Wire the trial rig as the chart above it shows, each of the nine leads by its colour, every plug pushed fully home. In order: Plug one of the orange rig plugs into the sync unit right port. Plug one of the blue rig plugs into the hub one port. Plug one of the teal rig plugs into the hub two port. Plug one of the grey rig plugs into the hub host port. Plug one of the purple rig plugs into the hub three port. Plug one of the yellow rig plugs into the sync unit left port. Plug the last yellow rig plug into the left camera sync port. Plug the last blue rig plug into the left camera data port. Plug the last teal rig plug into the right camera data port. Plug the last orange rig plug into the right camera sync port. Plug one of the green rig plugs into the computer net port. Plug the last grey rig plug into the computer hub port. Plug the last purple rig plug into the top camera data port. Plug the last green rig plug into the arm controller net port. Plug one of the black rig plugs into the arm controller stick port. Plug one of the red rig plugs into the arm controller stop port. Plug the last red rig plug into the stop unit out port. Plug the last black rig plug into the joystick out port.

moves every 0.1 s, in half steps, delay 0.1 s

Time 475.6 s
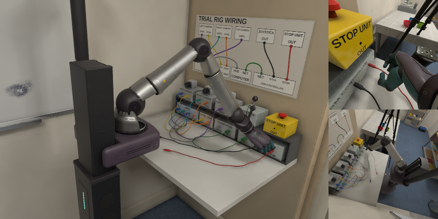C522 R622655520534588534572499431007t517531607i518563608m506543574r490540566l478539559e534538511

R406486510502446500500
R407488514502446500500
R407488514502446498500
R407488514502446498500
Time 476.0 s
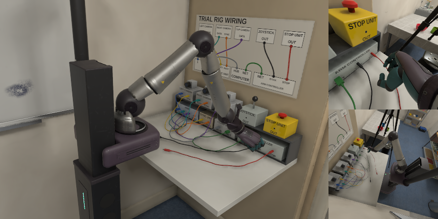C522 R607653521523588542588500453011t517528607i518566608m506543574r490540566l478539559e533531492

R408490512502446498500
R408490512502446500500
R410492513502446500500
R410492513502446500500
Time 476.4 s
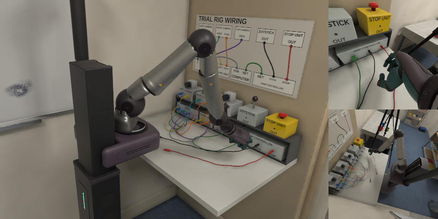C522 R592651524511587548598499480012t517528607i518566608m506543574r490540566l478539559e531529475

R408492512502446500500
R408492512502446500500
R408492512502446500500
R408492512502446500500
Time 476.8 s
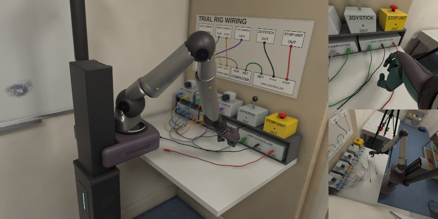C522 R577650526496587549600500509012t517528607i518566608m506543574r490540566l478539559e528530460

R410492513502446500500
R410492513502446500500
R410492513502446500500
R407492514502448500500
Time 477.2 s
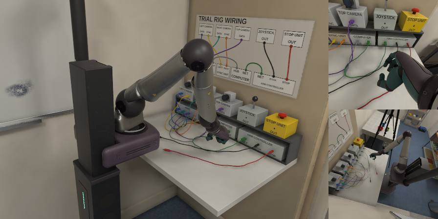C522 R562649528482587546593500537012t517528607i518566608m506543574r490540566l478539559e524535444

R409492515502448500500
R409492515500448500500
R409492515500446500500
R407492514500446502500
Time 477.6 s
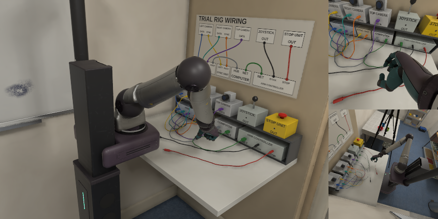C522 R548648530469586540579500562012t517528607i518566608m506543574r490540566l478539559e521547428

R407492516502446502500
R407494516502448502500
R407498518502448500500
R409516517502450500500
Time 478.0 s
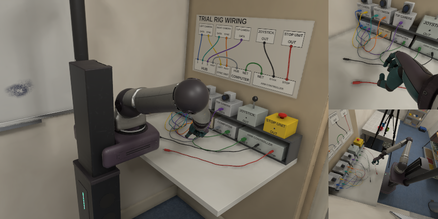C522 R533647533458586529557500582012t517528607i518566608m506543574r490540566l478539559e520560420

R415542516502452500500
R430568513500460502500
R453580509500474502500
R475578505
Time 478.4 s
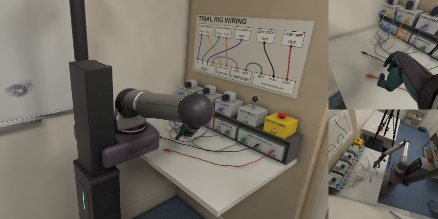C522 R519652535452586518534499594012t517528607i518566608m506543574r490540566l478539559e525571420

R489566502
R496548499
R498528500
hold
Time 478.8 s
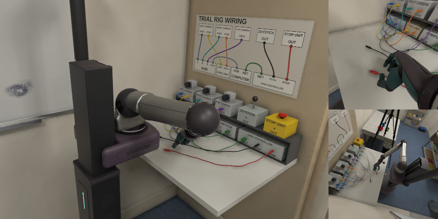C522 R516663535450585515529500596012t517528607i518566608m506543574r490540566l478539559e530578423

hold
hold
hold
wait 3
R485508505500498500500
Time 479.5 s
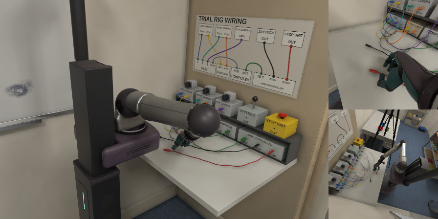C522 R516665535450586515529500596012t517528607i518566608m506543574r490540566l478539559e531579424

R474518509
R463528513e528500534
R460532515500498498500e533498541
R467534512
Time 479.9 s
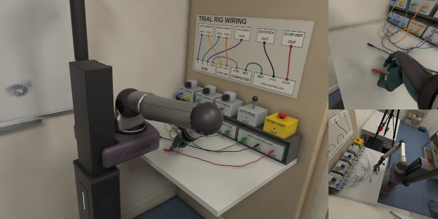C522 R513668537450586514528500596012t517528607i518566608m506543574r490540566l478539559e533579426

R476532508
R487528504
R494522501500500500500
R496518499
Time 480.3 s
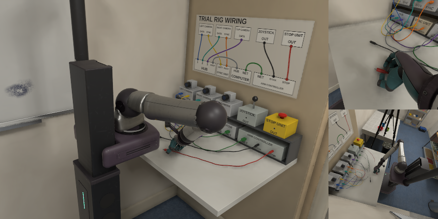C522 R509673538451586514527500596012t517528607i518566608m506543574r490540566l478539559e537579431

R498512500
R498508500
hold
hold
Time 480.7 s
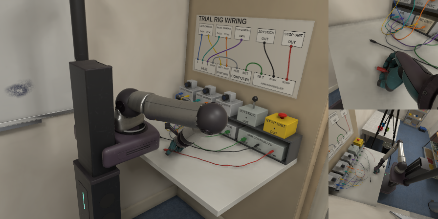C522 R509674538451586514527500596012t518528606i518566608m506543574r490540566l478539559e538580432

hold
Rt500505500i500495500
hold
Ri500495500
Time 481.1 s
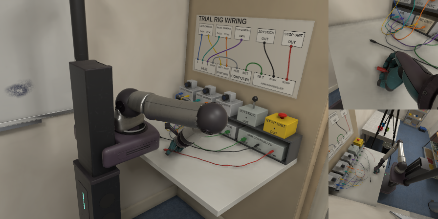C522 R509674538451586514527500596009t518530606i518564608m506543574r490540566l478539559e538580432

Ri500495500
hold
Rt499497500i500496500
Ri500496501
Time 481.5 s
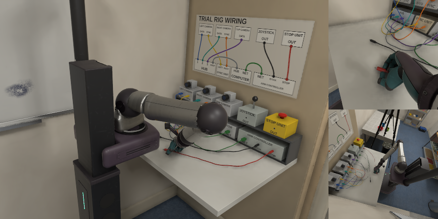C522 R509674538451586514527500596003t518533606i518559607m506543574r490540566l478539559e538580432

Rt499496501i500496501
Ri500496501
Ri500498500
R498502498t500502500i501498499r500500499
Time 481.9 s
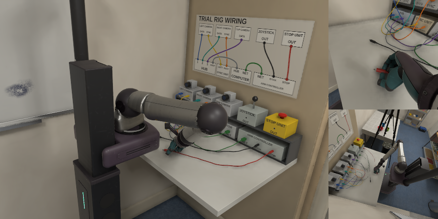C522 R509674538451586514527500596004t518530606i519555608m506543574r490540566l478539559e538580432

Rt500505499i501496498m500500497r500500497l501500498
Rt500507498i501495497
Rt500507498i501494497m500500497r500500497l501501497
Ri501493497m500500497r500500497
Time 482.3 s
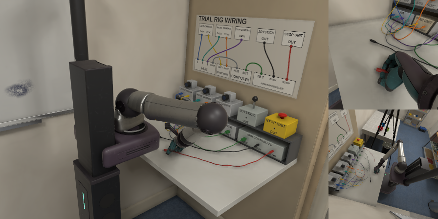C522 R509674538451586514527500596001t518533606i519555608m507543572r490540564l479539557e538580432

Rm500500497l501500498
Rt500506497m500500497r500500497l500500498
hold
Rm500500497r500501497l500500498
hold
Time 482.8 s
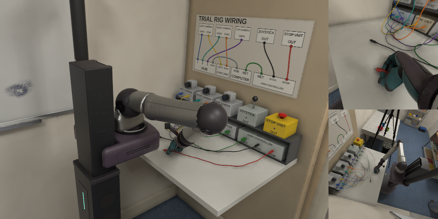C522 R509674538451586514527500596000t518534606i519555608m507544567r490540559l479540554e538580432

Rm500500497r500501497l500501498
hold
Rm500501498r500501498l500501498
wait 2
R500492498t500511494i502488493r499501501l500500501
R503478494t502519489i504481487m500500501
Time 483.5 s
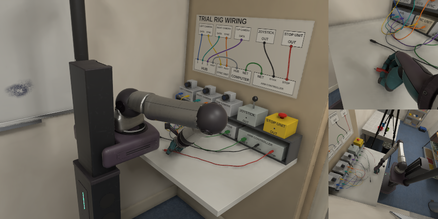C522 R509674538451586514527500596001t518534606i519555608m507545564r490542556l478541551e538581432

R506460491t502521487i504479485m500501500r500501500
R509444487t501517490i503483488m500501499r500501498l500501499
R511422484t501513493i503487492m500501497l500501498
R516404479t500511494i502489493m500500498
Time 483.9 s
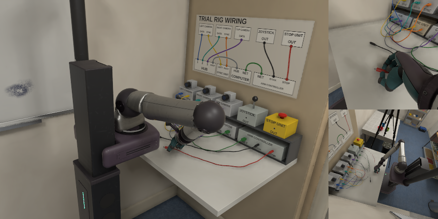C522 R510668536451586514527500596001t518534607i519554608m507545563r490543556l478542551e535578429

R521384474500502500500t501511494e425462436
R530374469500506500500t501512493i503488492m500500501l501500500
R543382468500518502500t502514492i503485490
R555400468500530502500t502517490i504483488
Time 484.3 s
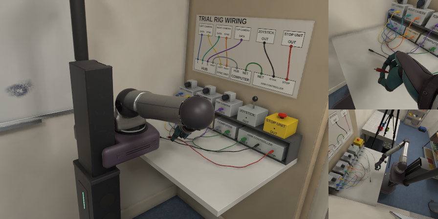C522 R514650532451586515529500596001t518534607i519554608m507545562r490543555l478542550e525571420

R563430472500542502500t502519488i504482486
R566458476500548500500t502521486i505480484
R567478481502552500500t503523484i506478482
R566488484502552500500t502519488i504481486
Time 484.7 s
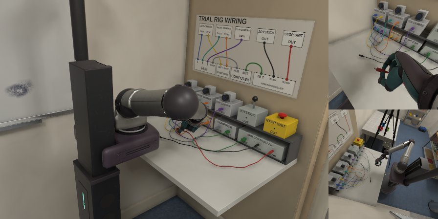C522 R524639528455586525549500587001t518534607i519554608m507546563r490543555l478542550e512562413

R566492484500552500500t501515491i503484489m500500498r500501499l500500499
R566494484500552500500t501510494i503488492
R566494484500552500500m500500499
R564494486500554500500t501512493i503487491m500500501r500500501l500500501
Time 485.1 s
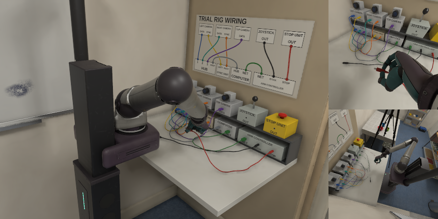C522 R535638526464586537572500570001t518534607i519554609m507546561r490544554l478542549e507551416

R564494486500554498500t501510494i503488492
R564494486500552498500t501512493
R564494486500552498500t501510494
R564492486498552500500
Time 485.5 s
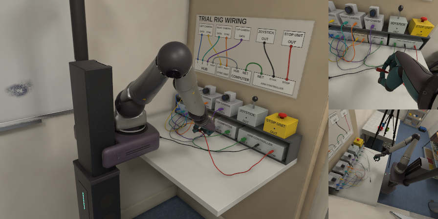C522 R546637524476585546589500546001t518534607i519554609m507546562r490544556l477542550e507535427

R564492486498552500500
R564492486498552498500t501513493i503486491
R564492486500554498500t501515491i504484489
R564492486500554498500t501513493i503486491
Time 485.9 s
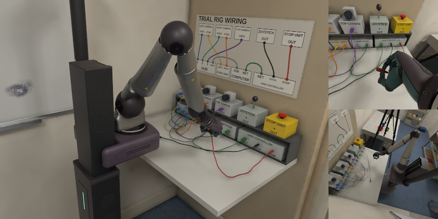C522 R557636522490586551598501519001t518534607i519554609m507546562r490544556l477542551e508522445

R564492486498554498500t501515491i503484489
R564492486498552498500t501518489i504482487
R564492488498552500500t502520487i505480485
R564492488498552500500t502522485i505479482
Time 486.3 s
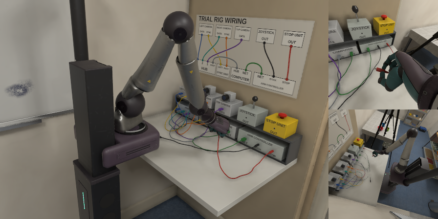C522 R568635520505585552600500490001t518534607i519554609m507546562r490544556l477542551e510516461

R564492488498552500500t502523485i505478482
R564492488500552500500
R561492490500552500500
R561492490500552500500
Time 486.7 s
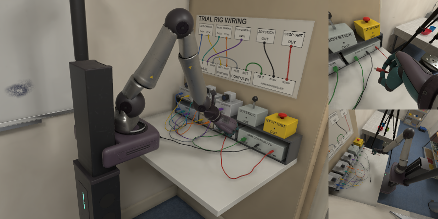C522 R579634518519586548593500462001t518534607i519554609m507546562r490544556l477542551e511513475

R563494490498554500500
R569494489498554500500
R582496490498552500500
R599498493500548500500
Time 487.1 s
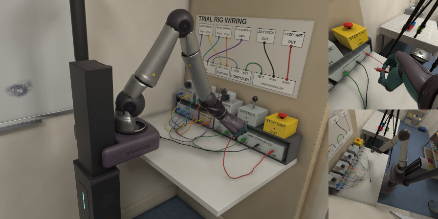C522 R590633516532586540578500437001t518534607i519554609m507546562r490544556l477542551e513514488

R617502496500538500500e555542543
R629506505500526500500t502519488i504481485
R629506517t502516490i504484488
R619506529i504483488
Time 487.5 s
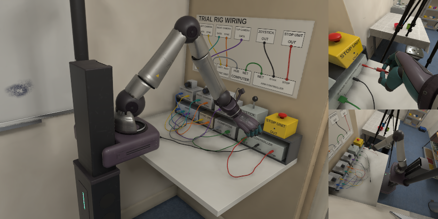C522 R609634516539586533564500423001t518534607i519554609m507546562r490544556l477542551e520519496

R597502537t502518488i504481485
R574500539t502521486i505480483
R554498535t503523485i506478482
R537498528t502519488i505481485
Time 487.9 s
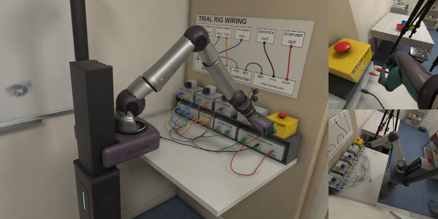C522 R625635521540586532563500422001t518534607i519554608m507546562r490544556l477542551e529527499

R523498517t501515491i503484489m500500499r500500499l500500499
R511498508t501510494i503488492
Rl501500500
Rm500500501
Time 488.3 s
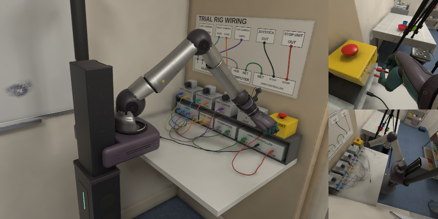C522 R629635524540586532563500422001t518534607i519554609m507546561r490544555l477542550e531531500

hold
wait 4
R502498498495502503500
R506498499492506509500
R508498502489508512500
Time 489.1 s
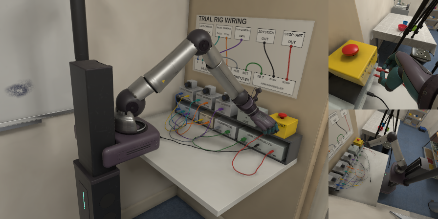C522 R629635524540586532563500422001t518534607i519554608m507546562r490544555l478542550e532531500

R508498502489508514500
R506498503491506513500
R506498503495504507500
R505498505
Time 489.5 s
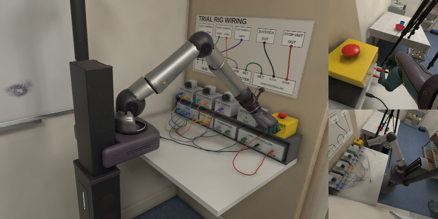C522 R630635524535590525560499420001t518534607i519554608m507546562r490544555l478542550e534533499

R505498505
R505498507
R505498507
hold
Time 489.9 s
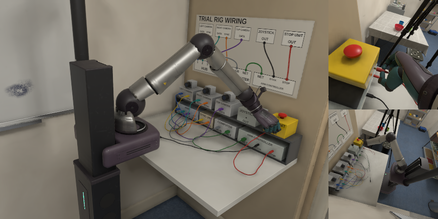C522 R631635525534591524559499419001t518534607i519554608m507546562r490544555l478542550e535534499

R502498502t501511493i503487491r500500501
Rt501514492i503485489
Rt501516491i504483488
Rt502518489i505481486
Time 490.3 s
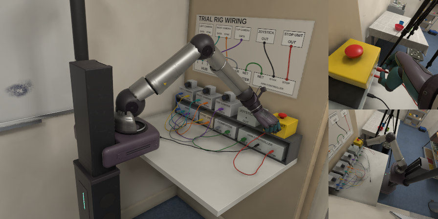C522 R631635526534591524559499419001t518534606i519554608m507546562r490544556l478542550e535535500

Rt502521487i505479484
Rt503523485i506478482
hold
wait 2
R502498502511500508500
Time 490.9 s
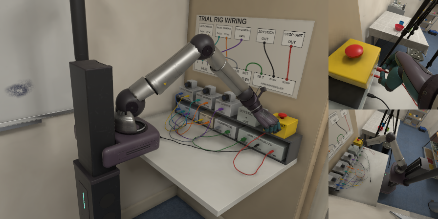C522 R631635526534591524559499419001t518534606i519554608m507546562r490544556l478542550e535535500

R502500502521500518500
R504500503531500527500
R504500503535500529500
R504498503537500530500
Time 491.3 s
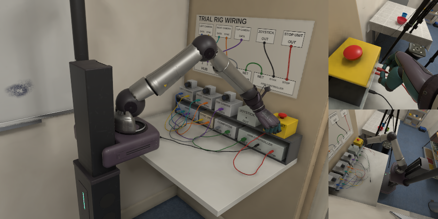C522 R631635526526591533558513420001t518534606i519554608m507546562r490544556l478542550e537535494

R504498503535498527500
R502498502527498520500
R502496502
hold
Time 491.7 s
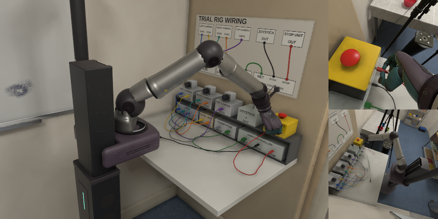C522 R631635527514586549555534424001t518534606i519554608m507546562r490544556l478542550e540539483

hold
hold
hold
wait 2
R501496504491500492500
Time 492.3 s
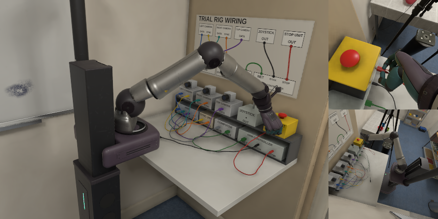C522 R631635527513586550555536425001t518534606i519554608m507546562r490544556l478542550e540540481

R501494506481500484500
R502494509470500476500
R502494509467500473500
R502494511467500471500
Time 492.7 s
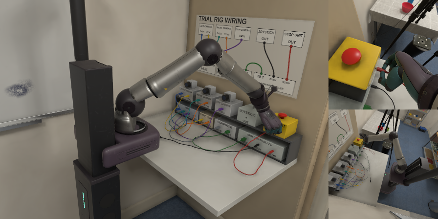C522 R631635527519589541557524421001t518535606i519554608m507546562r490544556l478542550e539538486

R502494511467500471500e478490590
R502494511467500471500
R502494509465500471500
R500494508465498471500
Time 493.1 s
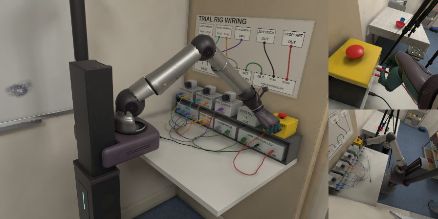C522 R632635527533591524558501419000t518535606i519555608m507546562r490544556l478542550e536536499

R500494508467498471500
R500494508476498477500
hold
hold
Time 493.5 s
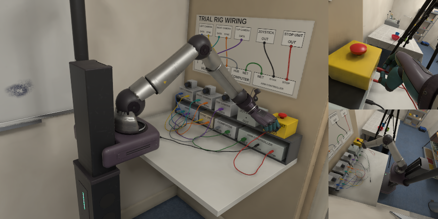C522 R632635526545589510557480421000t518535606i519555608m507546562r490544556l478542550e533537510

hold
hold
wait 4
R503498507511500508500
R505498507521500516500
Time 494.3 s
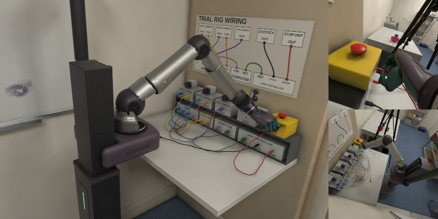C522 R632634526547588508557477421000t518535606i519555609m507546562r490544556l478542550e533537511

R505498505530500524500
R505496507533498527500t503522486i506477480
R505496505535498527500
R505496505535498527500
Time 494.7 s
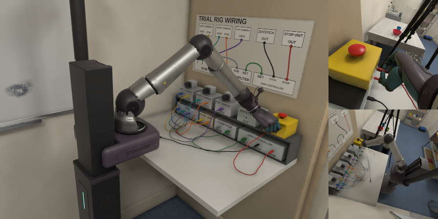C522 R632635526537591519558493419000t518535606i519555608m507546562r490544556l478542550e535536504

R505496505535498527500
R505496505535498527500
R505496505535498527500
R505498505533498527500
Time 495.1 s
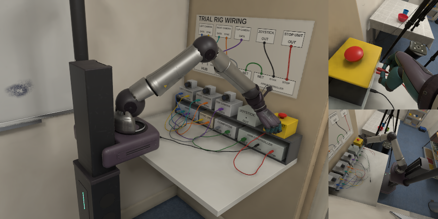C522 R632635527524590536557517420000t518535606i519555608m507546562r490544556l478542550e538536492

R503496505527498520500
hold
hold
hold
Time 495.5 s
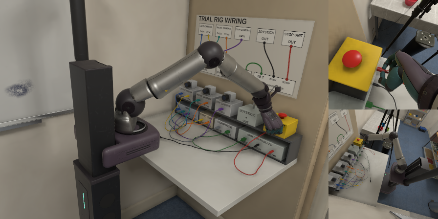C522 R632635528513586549555535424000t518535606i519554608m507546562r490544556l478542550e540540483

hold
R501496506490500490500
R502494509479500482500
R504494511469500473500
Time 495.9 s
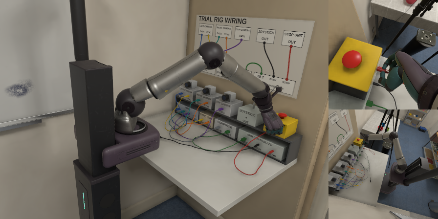C522 R632635528513586550555535424000t518535606i519554608m507546562r490544556l478542550e541540482

R504494511465500471500
R504494511465500471500
R502494511467500471500
R502494511476500477500
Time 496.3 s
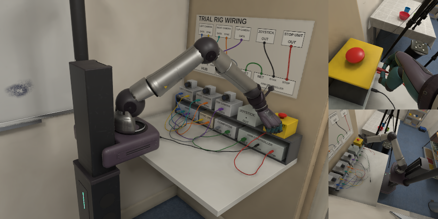C522 R633635527525591534558514420000t517535606i519555608m507546562r490544556l478542550e538537494

hold
R502494509493498493500
hold
hold
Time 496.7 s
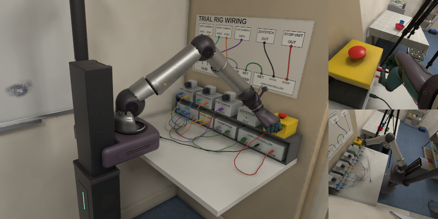C522 R633635527534591524559500419000t517535606i519555608m507546562r490544556l478542550e536536501

hold
R501496504
R500496500t503517491i504482486
R498496498t501506497i501493496e495496505
R497498495t500499500i500501500
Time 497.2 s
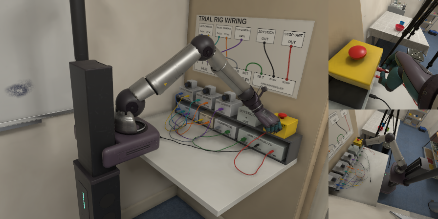C522 R633635527534591524559499419001t517535606i519555608m507546562r490544556l478542550e536536501

R497498495500500500500t500497500i500503500
R497498495t500495500i500505500
Rt500493501i499509499m500499505r500498503l500498503
R497496495t500496500i499507499m500499506r500499503l501497504
